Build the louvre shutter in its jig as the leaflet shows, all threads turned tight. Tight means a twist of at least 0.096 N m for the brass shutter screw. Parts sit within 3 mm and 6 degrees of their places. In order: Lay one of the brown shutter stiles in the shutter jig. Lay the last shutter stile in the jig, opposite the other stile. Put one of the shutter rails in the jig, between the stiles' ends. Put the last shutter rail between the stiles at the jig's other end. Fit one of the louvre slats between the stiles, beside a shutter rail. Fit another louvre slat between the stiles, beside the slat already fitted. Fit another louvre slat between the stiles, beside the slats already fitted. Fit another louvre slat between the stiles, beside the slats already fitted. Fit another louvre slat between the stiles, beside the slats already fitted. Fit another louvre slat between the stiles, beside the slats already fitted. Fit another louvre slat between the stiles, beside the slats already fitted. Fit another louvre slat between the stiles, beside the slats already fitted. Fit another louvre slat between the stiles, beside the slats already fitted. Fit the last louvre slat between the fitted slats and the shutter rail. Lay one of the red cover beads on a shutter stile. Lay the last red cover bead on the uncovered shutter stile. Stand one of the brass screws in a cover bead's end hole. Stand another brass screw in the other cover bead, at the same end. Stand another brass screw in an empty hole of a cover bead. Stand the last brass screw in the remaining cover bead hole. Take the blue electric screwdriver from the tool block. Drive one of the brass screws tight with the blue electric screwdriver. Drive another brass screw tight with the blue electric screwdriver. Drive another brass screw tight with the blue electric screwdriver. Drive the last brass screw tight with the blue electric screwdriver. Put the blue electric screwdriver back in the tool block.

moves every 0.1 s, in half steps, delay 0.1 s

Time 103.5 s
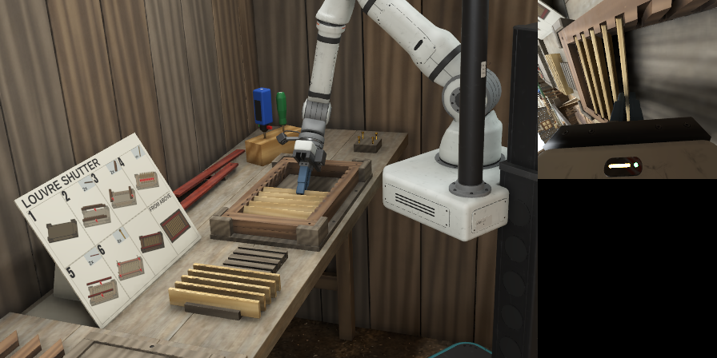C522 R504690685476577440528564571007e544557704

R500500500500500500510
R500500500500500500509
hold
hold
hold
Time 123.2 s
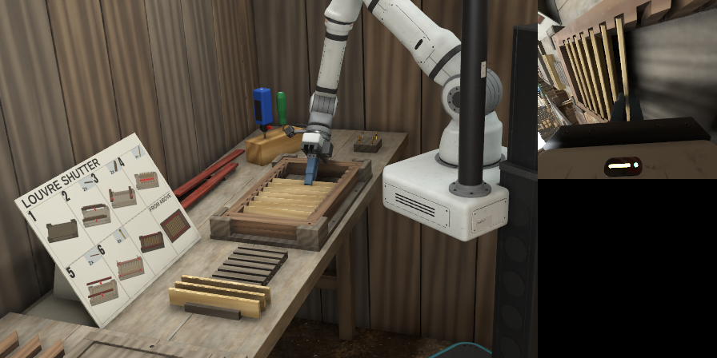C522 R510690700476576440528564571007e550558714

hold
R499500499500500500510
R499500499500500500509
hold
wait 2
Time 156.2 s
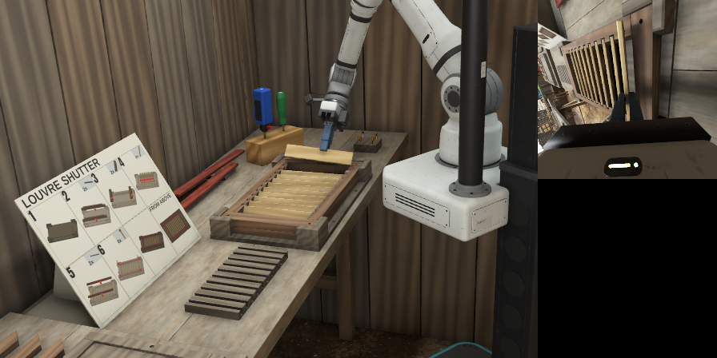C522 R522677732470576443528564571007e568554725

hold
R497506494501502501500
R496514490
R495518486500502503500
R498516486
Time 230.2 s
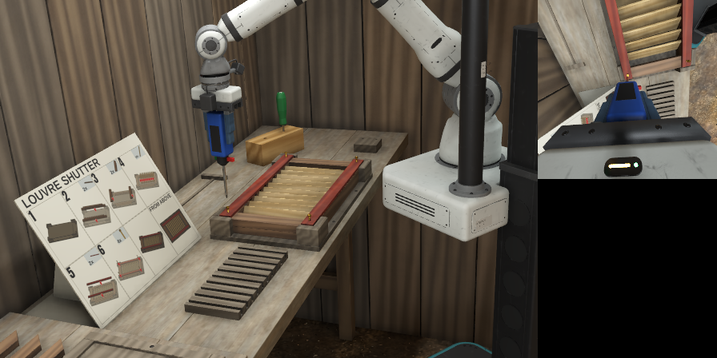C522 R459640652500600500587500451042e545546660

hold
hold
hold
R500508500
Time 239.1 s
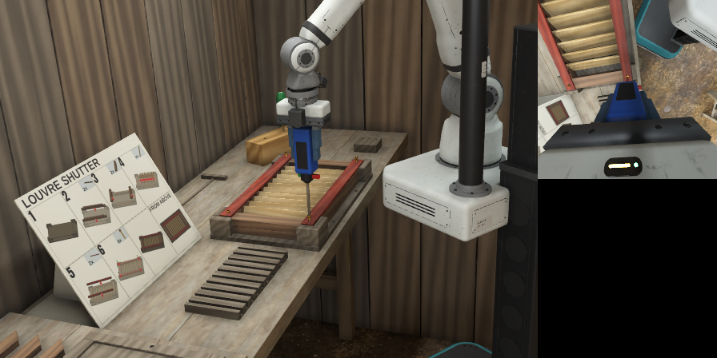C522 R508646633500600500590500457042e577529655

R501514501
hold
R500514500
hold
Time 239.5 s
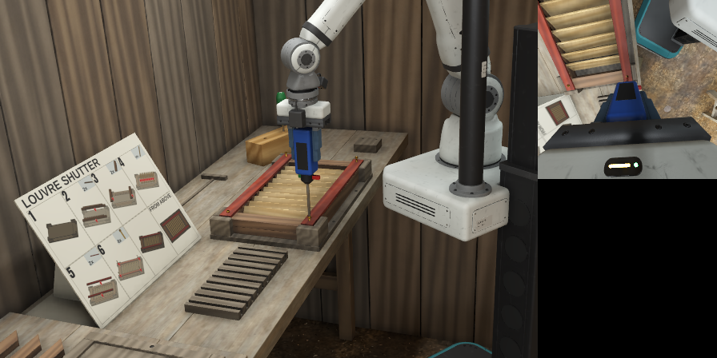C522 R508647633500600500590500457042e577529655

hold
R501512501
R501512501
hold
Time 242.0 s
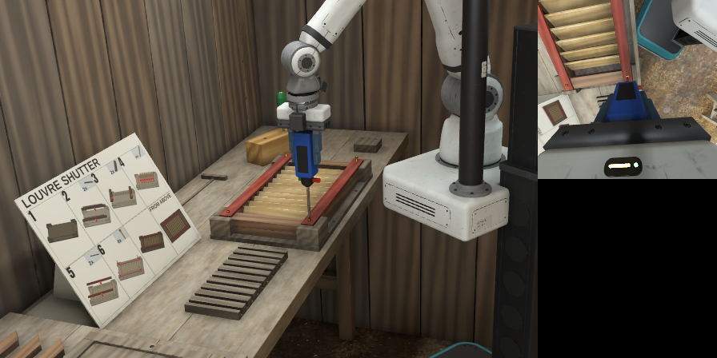C522 R508648633500600500591500458042e575529655

R501504501500502500500
R501498501500498500500
R500496500500488500500
R500494500500478500500
R500486500501482499500
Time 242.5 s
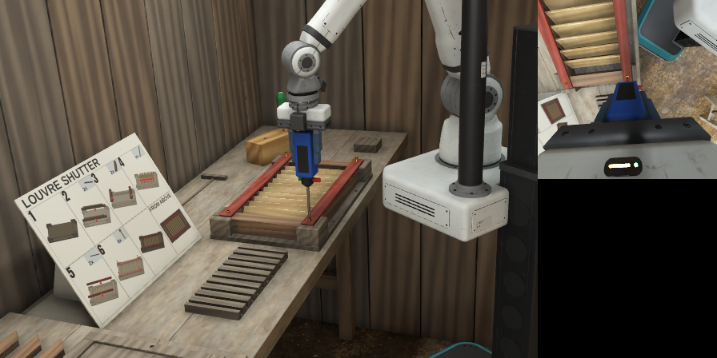C522 R508648633500600500593500464042e576529655

R500478503
R504462510500500500500
R509450521499502501500
R521454551500506500500
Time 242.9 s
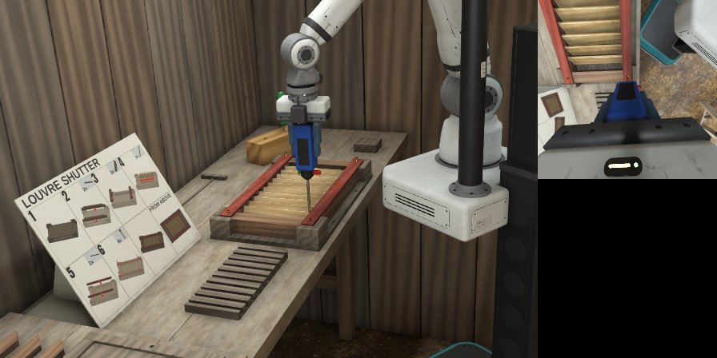C522 R509643634500600501595500469042e578528656

R532472580500512500500
R539488599500514500500
R543496603500514500500
R543500603501514499500
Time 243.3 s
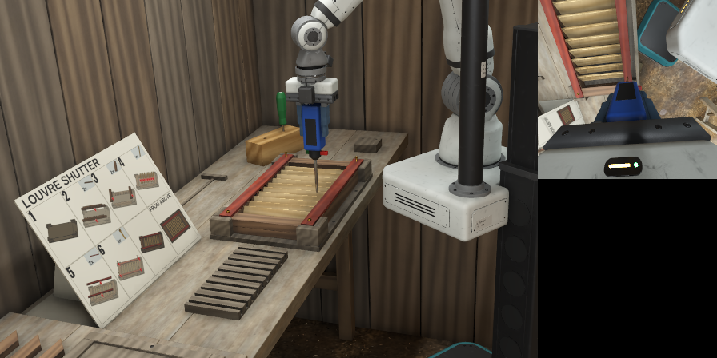C522 R515638650500600500592500461042e589525662

R541502604501516499500
R541502604503516500500
R544500604501514501500
R544500604500514500500
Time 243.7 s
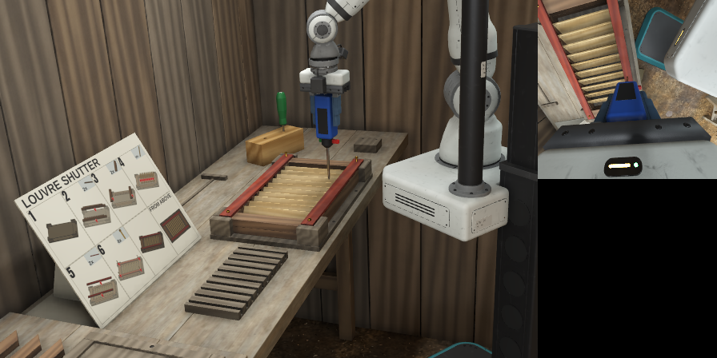C522 R524638672500600500588500452042e597524666

R541500604501514499500
R540502606501516499500
R541500604503516500500
R543500606503514500500
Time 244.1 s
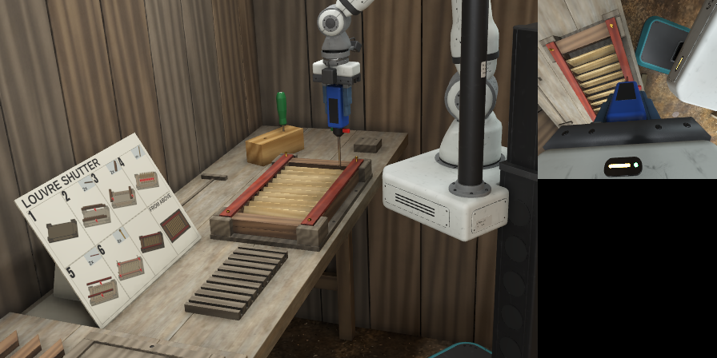C522 R532639693500600500582500443042e601524667

R541500604501514499500
R540500606501514499500
R540500603501514499500
R535500586500512500500
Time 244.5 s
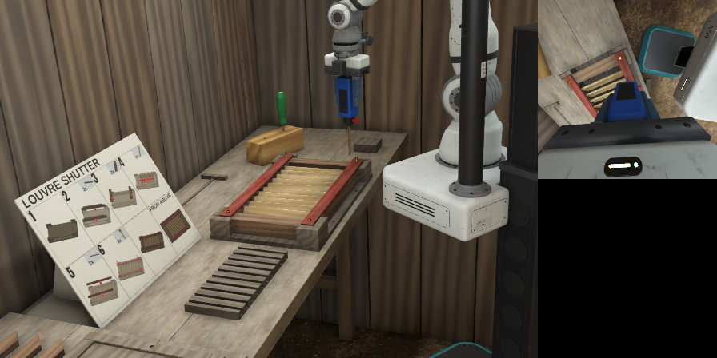C522 R540639714500600500576500435042e601524670

R525500564500510500500
R513500537
hold
hold
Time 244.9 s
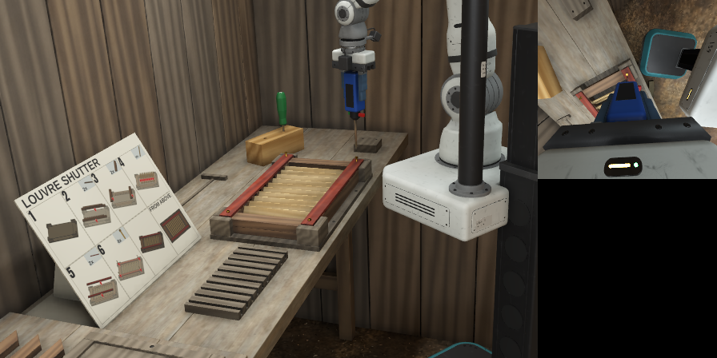C522 R545639726500600500572500431042e598524674

hold
R500498500
R500500500
R500510500
R500522500
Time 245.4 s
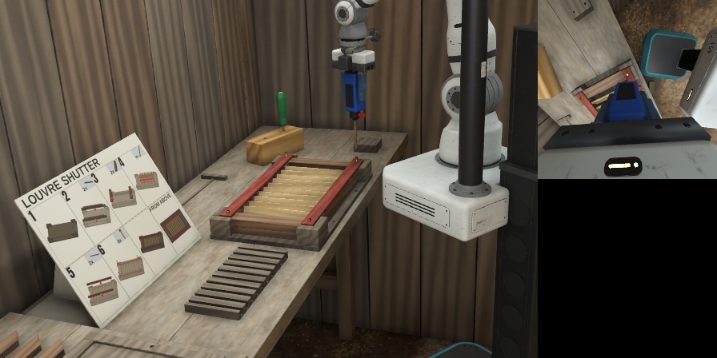C522 R545639726500600500572500431042e598524675

R500524500
R500520500
R501514499
R501514499
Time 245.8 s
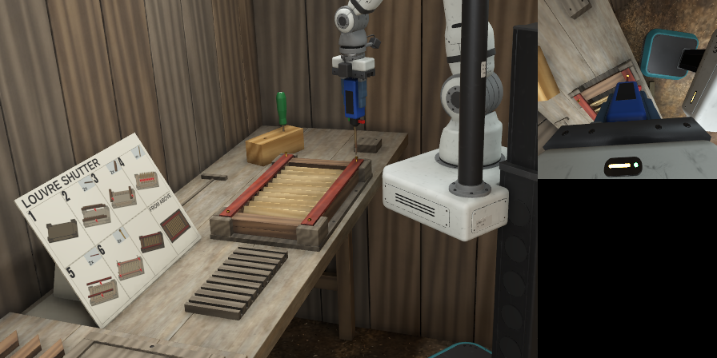C522 R545644726500600500572500431042e596525677

R500512500
R500512500
R500514500
R500516500
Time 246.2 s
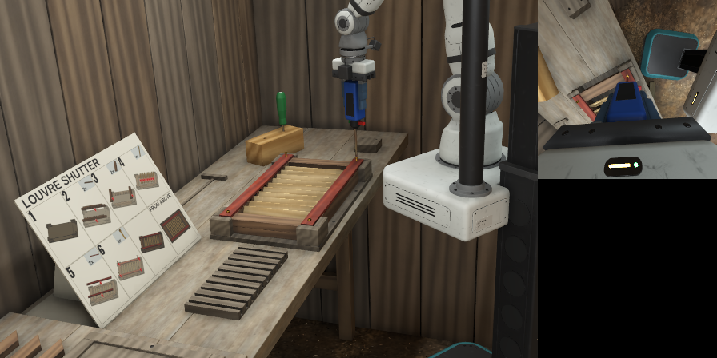C522 R545645726500600500572500431042e595525678

R500516500
R500516500
R500516500
R500516500
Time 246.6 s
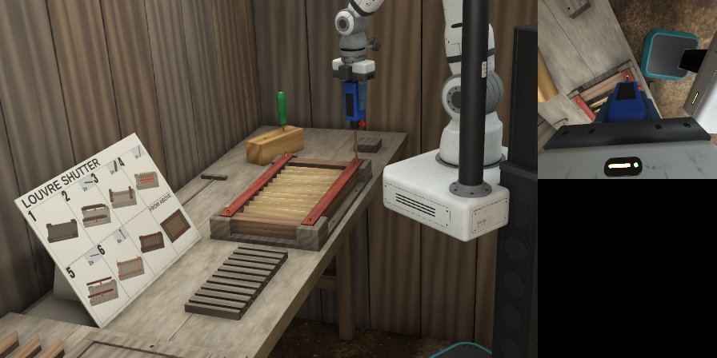C522 R545646726500600500572500431042e595525678

R500516500
R500516500
R500516500
hold
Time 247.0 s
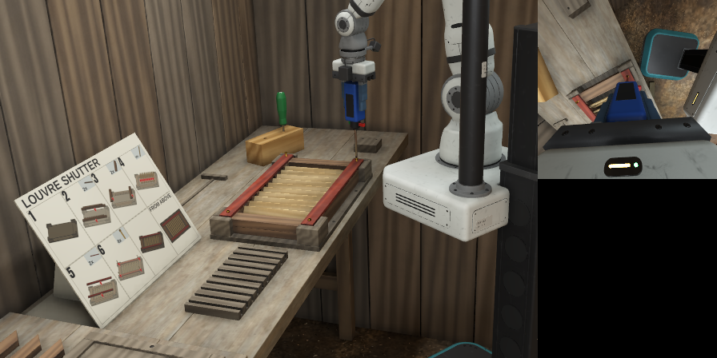C522 R545646726500600500572500431042e594525678

hold
R500514500
R500514500
R500514500
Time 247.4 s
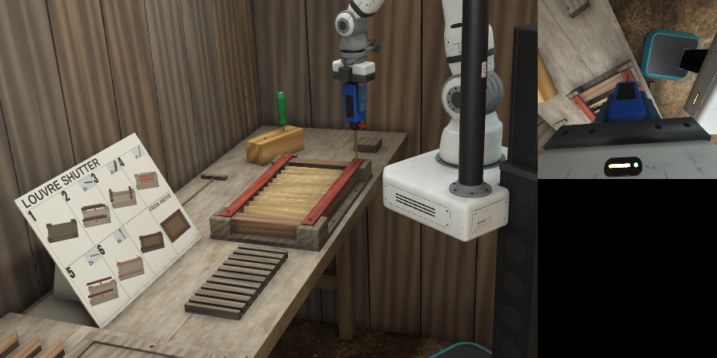C522 R545647726500600500572500431042e594525679

R500514500
hold
R500514500
hold
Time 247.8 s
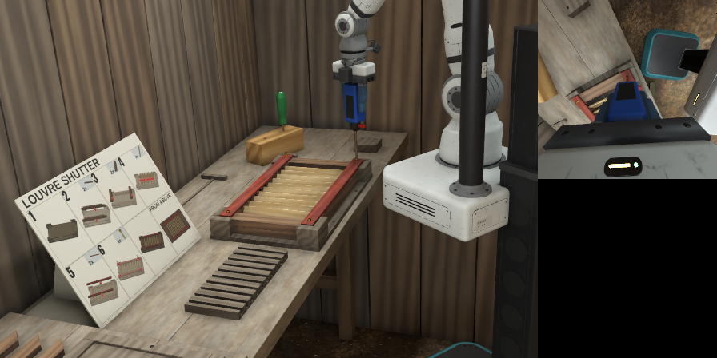C522 R545647726500600500572500431042e594525679

hold
R500514500
hold
R500514500
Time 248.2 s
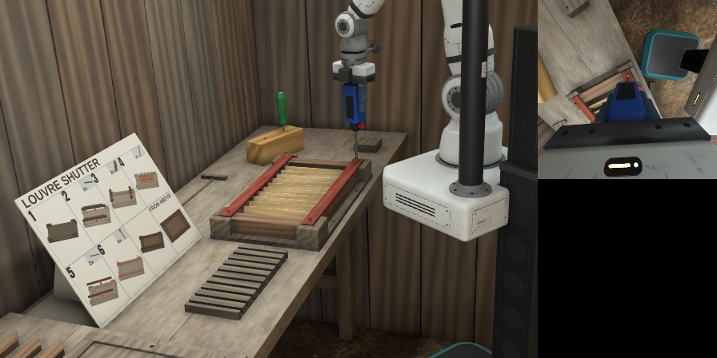C522 R545647726500600500572500431042e594525679

hold
R500514500
hold
hold
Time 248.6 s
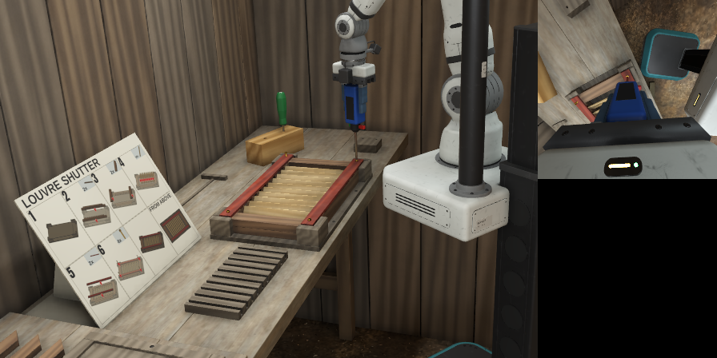C522 R545648726500600500572500431042e593526679

R500512500
R500512500
hold
R500512500
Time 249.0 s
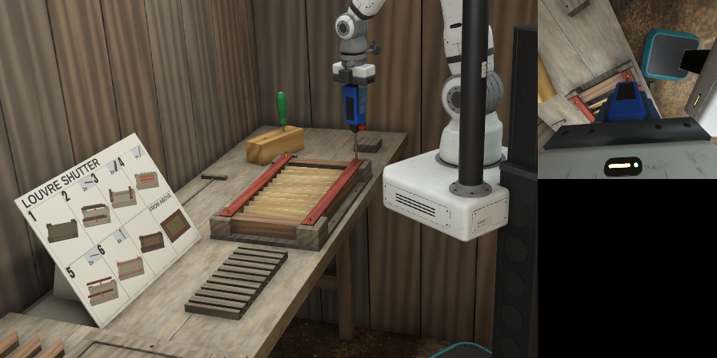C522 R545648726500600500573500431042e593526679

hold
hold
hold
hold
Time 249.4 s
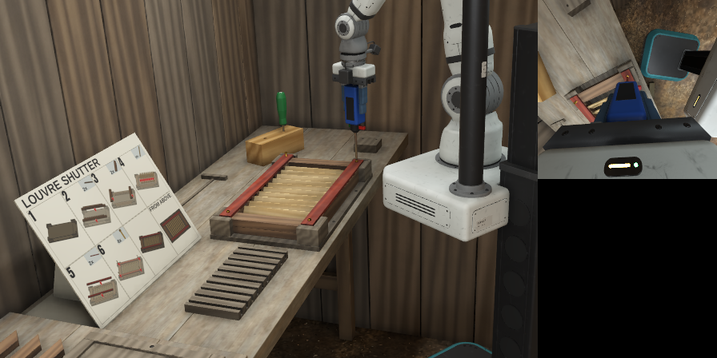C522 R545648726500600500573500432042e593526679

hold
hold
hold
R500504500
R500498500501500501500
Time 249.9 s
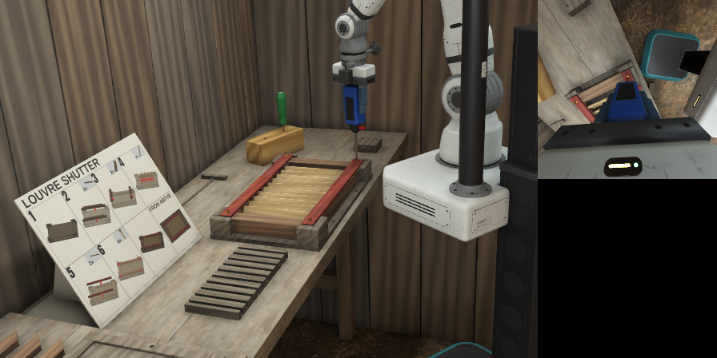C522 R545648726500600500573500432042e593526679

R500496500501488501500
R500492500501478501500
R500486500500482500500
R499478501
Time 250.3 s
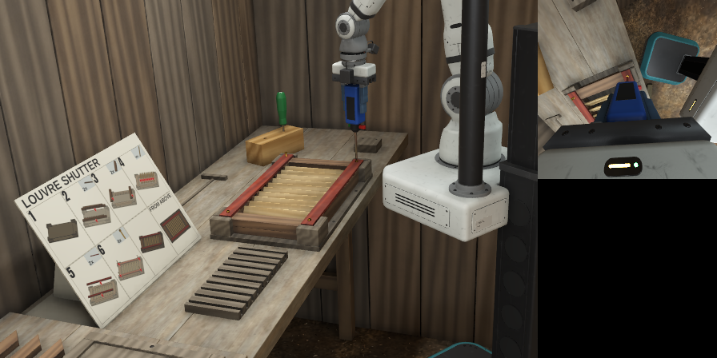C522 R545648726500600500580500440042e594525679

R491462503
R480448508
R454456519500502500500
R424474531500504500500
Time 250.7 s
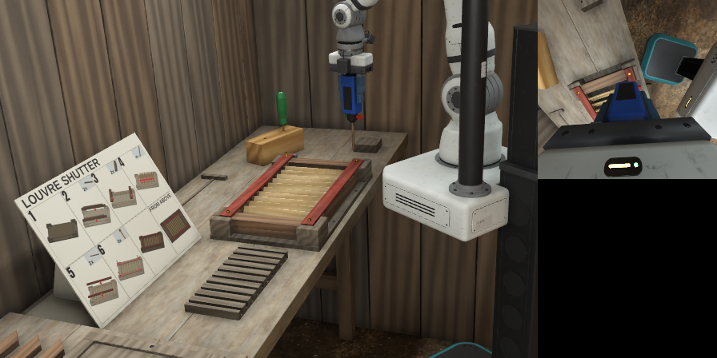C522 R542640727500600500580500440042e596525676

R404492539500506500500
R399500541
R400500540501506501500
R397502540501506501500
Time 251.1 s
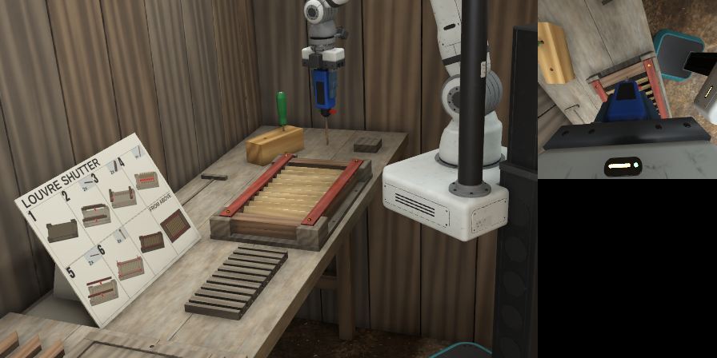C522 R523638734501600500578500438042e585528684

R396502541501506501500
R400502540500504500500
R419500533500504500500
R439500525
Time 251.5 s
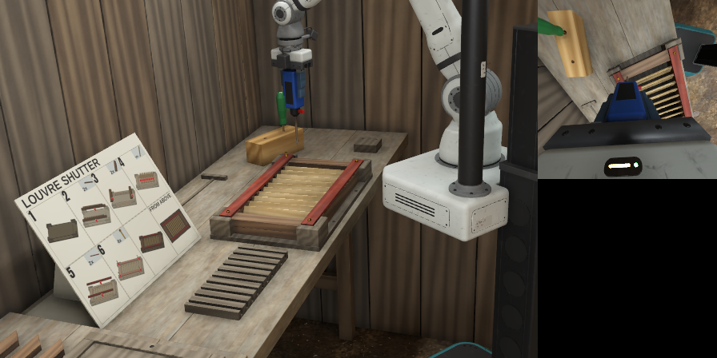C522 R504639742501600500576500435042e570535693

R467498515500502503500
R489498505
hold
hold
